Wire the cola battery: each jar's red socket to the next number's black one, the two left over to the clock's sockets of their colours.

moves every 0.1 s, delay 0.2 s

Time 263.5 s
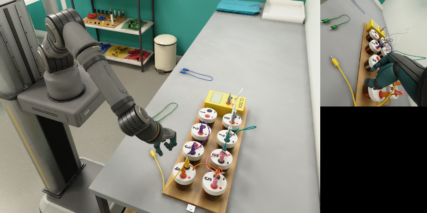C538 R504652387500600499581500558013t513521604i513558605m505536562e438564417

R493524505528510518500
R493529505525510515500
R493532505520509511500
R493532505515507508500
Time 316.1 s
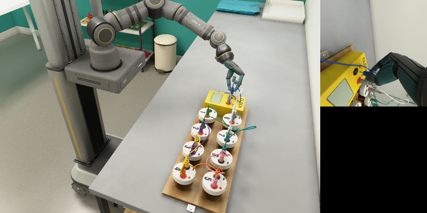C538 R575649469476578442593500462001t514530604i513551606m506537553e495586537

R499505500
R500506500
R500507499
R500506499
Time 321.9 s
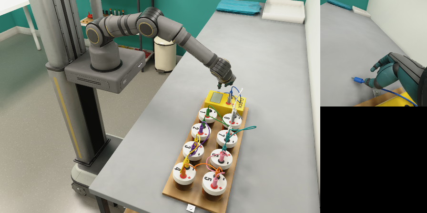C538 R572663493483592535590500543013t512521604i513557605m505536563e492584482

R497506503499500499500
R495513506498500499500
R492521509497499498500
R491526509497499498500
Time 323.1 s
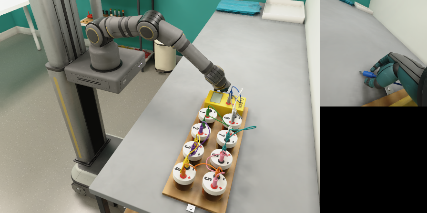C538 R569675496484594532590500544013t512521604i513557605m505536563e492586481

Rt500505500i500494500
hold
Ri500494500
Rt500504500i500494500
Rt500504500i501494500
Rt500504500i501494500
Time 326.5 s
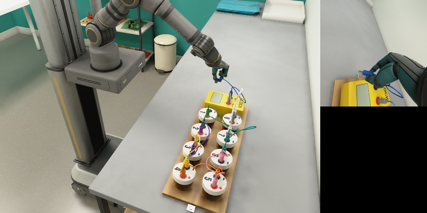C538 R563645480503600494591500542001t514528604i514547605m506538553e477558487

R476479447469502486500t501514495i502485494
R476488445469502486500t501512496i501487495
R477498448471502488500t500507498i500491497
R479505454474501489500t500505499i501494498
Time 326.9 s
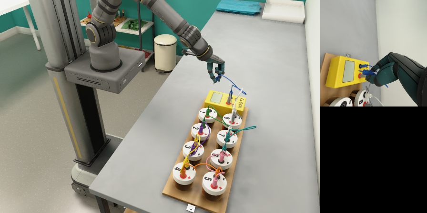C538 R556636464516592464592499540000t514530604i514547606m506537553e465549490

R485513465480501492500
R490519475486501493500
R495525486491501495500t500506498m500500501e492527460
R497530493
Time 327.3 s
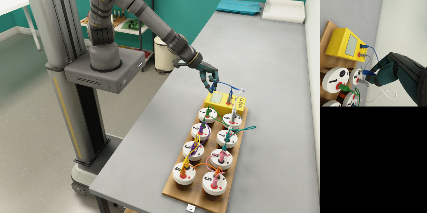C538 R550637450524577441592501539001t514529604i513547606m506537553e455551478

R499529496497500498500
R500526498
R500518499
hold
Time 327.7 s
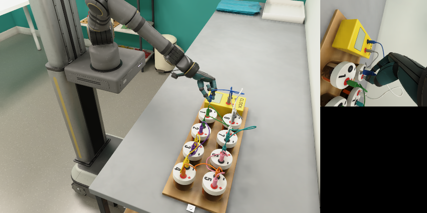C538 R549646447526572436592500538001t514529604i513547606m506537554e453559467

R500504500
hold
hold
hold
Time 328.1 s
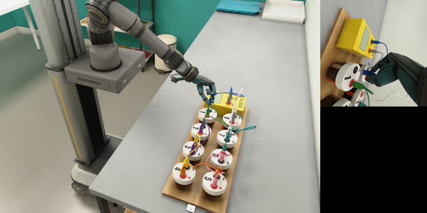C538 R549649447527572436592500539001t514529604i513547606m506537554e454562464

R502501498502500500500
R503502496505500500500
R503505495
R502507496
R501508498
R500508500
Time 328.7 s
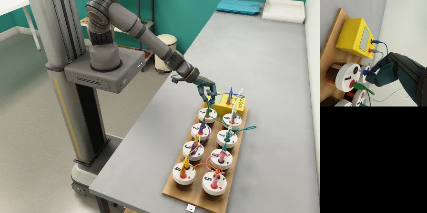C538 R550650447527574438592499539001t514529604i513547606m506537554e454563463

R500506500
R500504500
hold
Rt499506498
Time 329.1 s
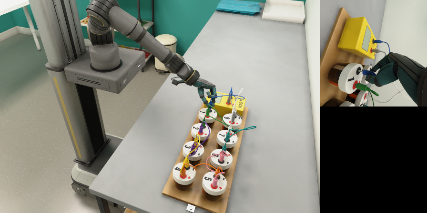C538 R550652446527575439592498539001t514529604i513547606m506537554e454565462

hold
hold
hold
Rt500507498i501492497
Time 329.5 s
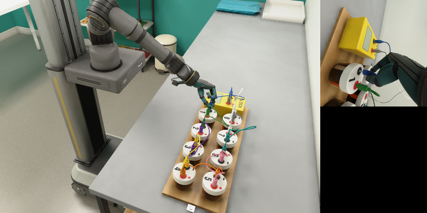C538 R550653446527575439592498539001t513529604i513547606m506537554e454566462

R500501499t500510497i502489496
R499504499m500500499
R499508500t501508498i501491497
R499509500
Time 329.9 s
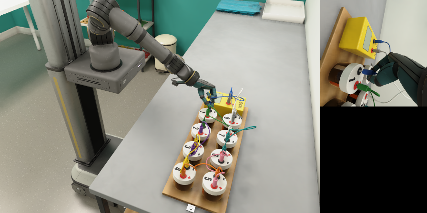C538 R550653446527575439592498539000t512532603i514543604m506537554e454566462

R499509500t502509497i502490496
R500506500t503512495i503486494
Rt503515494i503484492
Rt503516493i503482491
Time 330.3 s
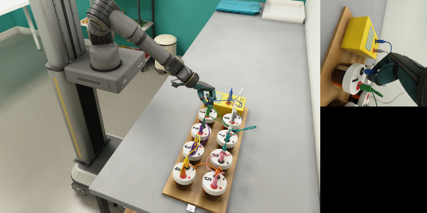C538 R550655446527575439592498539000t512534603i514542604m506538552e455567460

Rt504519491i504480489
Rt504520491i504479488
hold
hold
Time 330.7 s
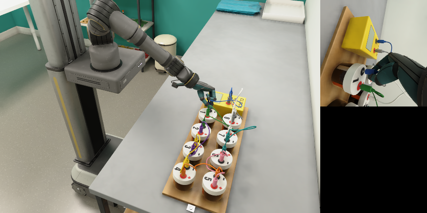C538 R550655446527575439592498539000t511536602i515541604m506537552e455568460

R500501499i504478488
R501500497
R501500496
R502500495500500501500t506519491
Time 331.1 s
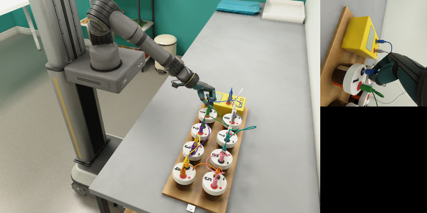C538 R550655446527575439592498539000t510537602i515541604m506537552e455568460

R501500495
hold
hold
R500500499
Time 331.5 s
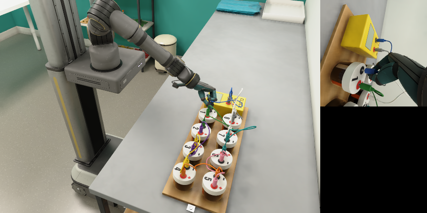C538 R551655445527575439592498539000t509537602i515540604m506538552e455567461

hold
Ri504479488
R500500499
R501501498
R501501496
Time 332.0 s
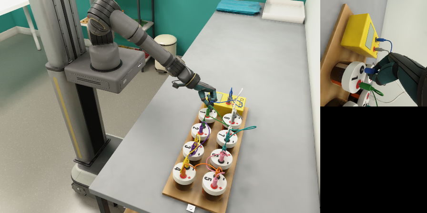C538 R551655445526575439592499538000t509537602i515540604m506538552e455567461

R502503496t506516493i503482490
R501505497t507517492i504480489
R501506498t507518491i504479488
R500507499
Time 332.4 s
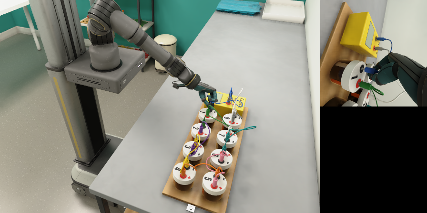C538 R551655444526575439592499538000t508537602i515539604m506537552e455568461

hold
hold
hold
hold
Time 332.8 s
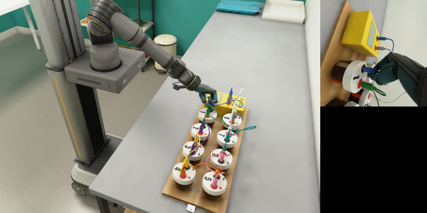C538 R551657443526575439592499538000t507540601i515537603m506537552e456569460

hold
R499500500t507513494i503485491
R499499501t506501500i500499498m500499505
R498498501t505487503i498515502m500500507
R498498503t505482504i497520503m500499506
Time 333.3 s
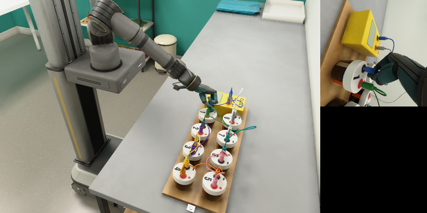C538 R551657443526575439592499538000t507540601i515537603m506537552e456569460

R498498503t506483503i498521502m500500505e496500499
R498498505t503490502i499511501m500500504
R498497506i500503500m500500504
R497496508m500500505
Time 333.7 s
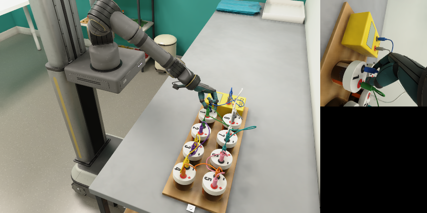C538 R551656444526575439592499538010t513524604i513557605m506536558e456568460

R496494510t500498500m499501506
R496493511t499500500m499501506
R496491510m500501502
R496489510t500501500m500500499
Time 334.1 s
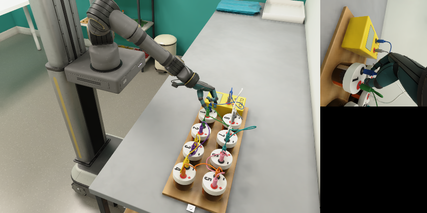C538 R550655446526575439592499538013t513521605i513558605m505537564e455567461

R494482513
R492473516m500500498
R491467519m500500498
R491466518
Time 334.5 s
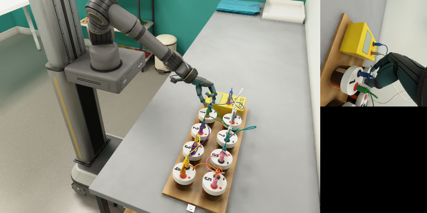C538 R548651450527575439592499539013t513522605i513557605m505537564e454564463

R494474513e491478521
hold
R499494503
hold
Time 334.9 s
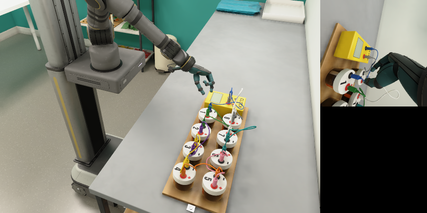C538 R546641455527575439592499539013t513522605i513557605m505537563e451554471

hold
hold
R501495500501498500500
R502490500503496501500
R503480500505492502500
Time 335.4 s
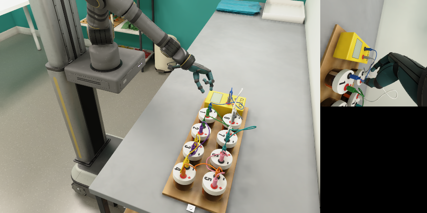C538 R546641456526575439592499539013t513522605i513557605m505537563e450553472

R505472500507488503500
R507465501510486504500
R510463503512485504500
R513468505513488505500
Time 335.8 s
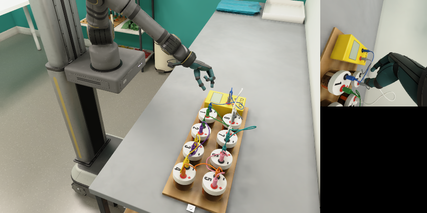C538 R547636456529578444590498544013t513522605i513557605m505537563e448551475

R516476507513491506500
R519485508513495506500
R521492508513499507500
R522496509513504506500
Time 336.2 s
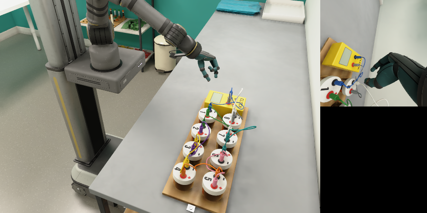C538 R550626458532585459583496556013t513522605i513557605m505537563e449548480

R523498509513508506500
R523499510514513505500
R523499510514518505500
R523499510514523504500
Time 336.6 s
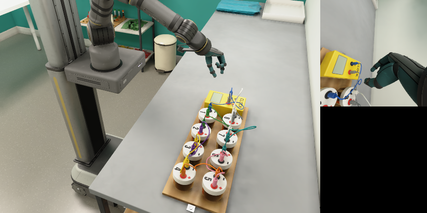C538 R557625460526592471584493554013t513522605i513557605m505537563e456550481

R523499510514527503500
R522499510514531501500
R522499510514535500500
R521502510514539498500
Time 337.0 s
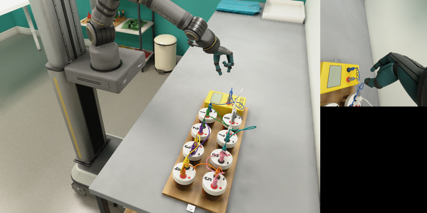C538 R563625464516597481594491534013t513522605i513557605m505537563e464551484

R520503509514542497500
R518506508512540496500
R515506507510535496500
R510505505506525496500
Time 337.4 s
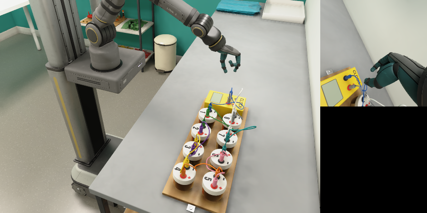C538 R570626467511599490599488495013t513522605i513557605m505537563e470551494

hold
hold
R500500499
hold
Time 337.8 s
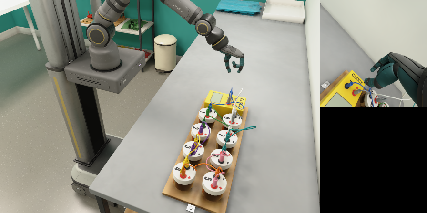C538 R574627469513599495592486464013t513522605i513557605m505537563e476552505

hold
hold
Rt513506500i500510501m500499504
Rt533520493i500530497m499509527
Rt541536480i503548487m498546542
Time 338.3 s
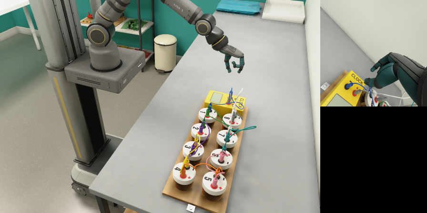C538 R574627469513599495591486462013t513522605i513558605m505537563e476552505

Rt530548467i508549478m498584523
Rt503550462i507531482m500582495
Rt491533474i506513490
Rt489514490i503505495m501510493
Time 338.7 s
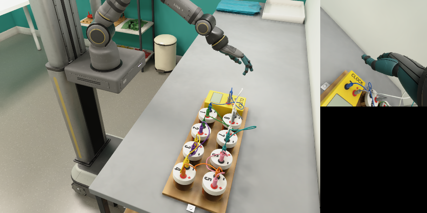C538 R574627469513599495591486462028t560562581i518610591m503597606e476552505

Rt495502501i501485510m500493505
Rt499491510i498447513m500454518
Rt495482516i496422487m500419495
Rt485474518i496437460m501422461
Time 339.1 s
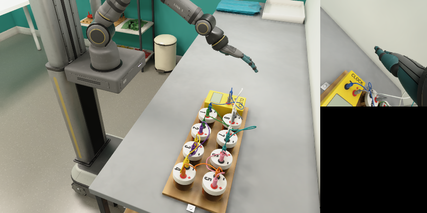C538 R574627469513599495592486462016t550585565i521608592m504619595e476552505

Rt481478513i498471459m503456449
Rt485486506m501489465
Rt493494502
Rt498497501i500500496m500500496
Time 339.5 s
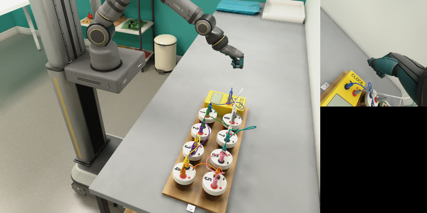C538 R574627469513599495592486462000t533560584i517535559m505534561e476552505

R500502499
R500516499i500501497
R500533499i500500499
R500547500i500500499
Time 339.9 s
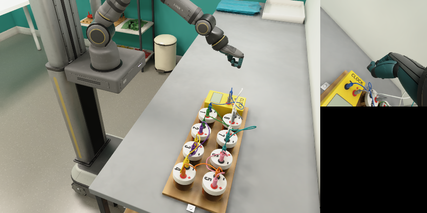C538 R574628469513599495592486462000t529556586i517535554m504534554e476552505

R500553500
R499555500
R499554500
R499548500
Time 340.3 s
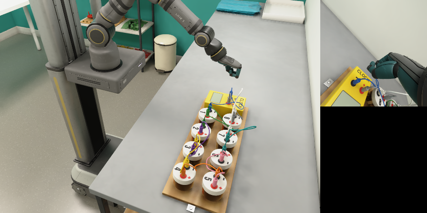C538 R574641469513599495592486462000t529555586i517535554m505534554e480555504

R499540499
R500533499
R501529499
R502524501
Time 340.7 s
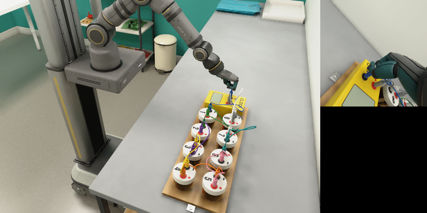C538 R574655469513599494591486462000t529555586i517535554m505534554e486562500

R501520503
R498520504
R496520504i500500502
R495520502i500500503
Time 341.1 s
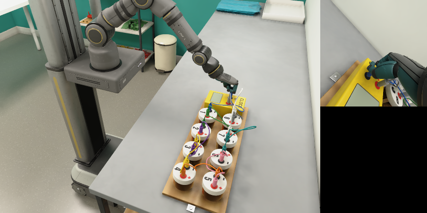C538 R574658468516599494591483462000t529555586i517535551m505534554e488564499

R495519500
R498519499
R501515499i500500503
R500497501i500500504
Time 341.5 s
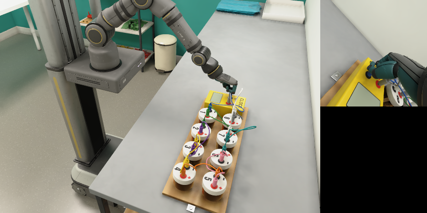C538 R574659468515599494591484462000t529555586i517536552m505534554e487564498

R498482499
R493474486i500499504
R488471472m500500499
R487482469i500499500
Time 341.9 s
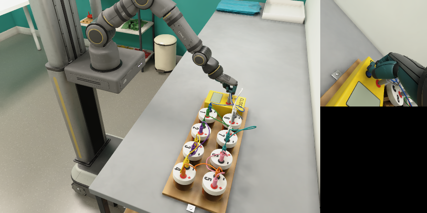C538 R573658468514599495591486462000t529555586i517535554m505534554e487564499

R490497475i500500499
R495511487
R498521494i500500499
R500526497i500500499m500500501
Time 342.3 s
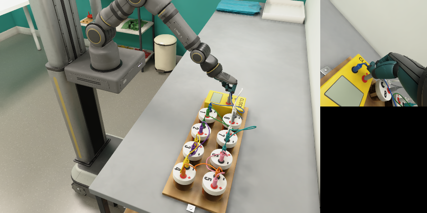C538 R570652460513599495591486462000t529555586i517535554m505534553e482560494

R501528498
R502524500
R501519503
R499515504t499500499
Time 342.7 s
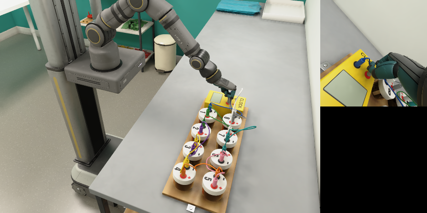C538 R570658459514599494591485462000t529555586i517535553m505534553e484563491

R497514505
R496514502i500500502
R496513499
R498512497
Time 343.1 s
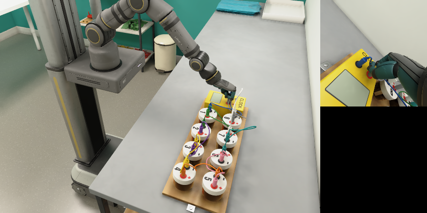C538 R570659460515599494591484462000t529555585i517535552m505534554e485565490

R500510498
R500496499t500499501i500499503
R499480500m500499500
R498473501
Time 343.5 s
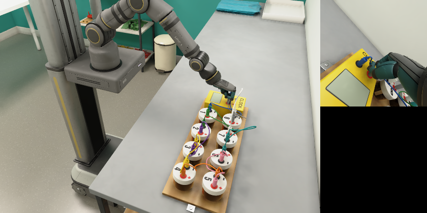C538 R570659459515599494591484462000t529555585i517535552m505534554e485565490

R499470502
R498479501t500501500i500501500
Ri500500499
Ri500500499
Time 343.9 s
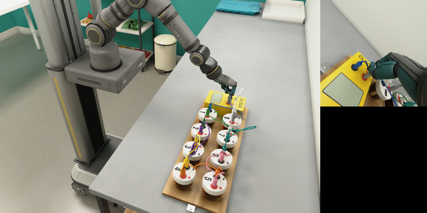C538 R570653460513599495592486462000t529554586i517535555m505533554e482561492

Ri500500499
hold
hold
R502493481
R503487463
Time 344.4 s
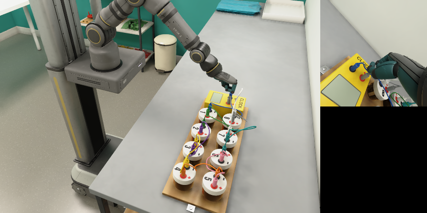C538 R570651460513599495592486462000t529555586i517535553m505533554e481560493

R503487445
R503493441
R502507451
R501519466
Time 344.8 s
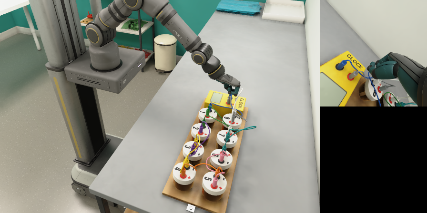C538 R570648450513599495592486462000t529555586i517535553m505533554e480561488

R501528481
R501530491
R500530496m500501500
R501529499m500501500
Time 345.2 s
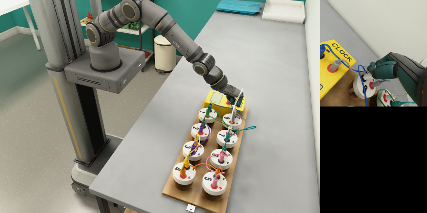C538 R571653439513599495592486462000t529555586i517535553m505533554e480567478

R502524501
R502520503
R499518504
R497514505i500500502
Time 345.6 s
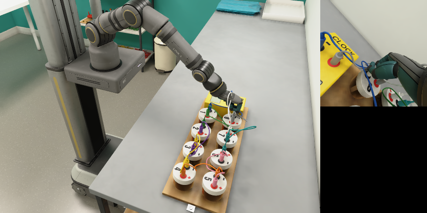C538 R571659438514599494591484462000t529555586i517535552m505534553e481572476

R496514503
R496513500i500500503
R499513499
R501511499
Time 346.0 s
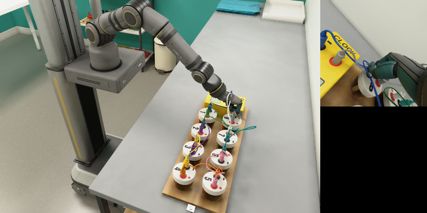C538 R571659438515599494591484462000t529555586i517536552m505534554e481572475

R500497500i500499503
R498481499
R493474488m499499500
R490471476i500500502
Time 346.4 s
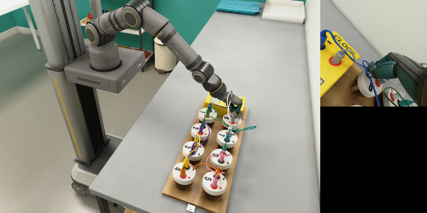C538 R571659438514599494591485462000t529555586i517535553m505534554e481573475

R488483474i500500501
R491497479i500500499m501500500
R496511489
R498521495
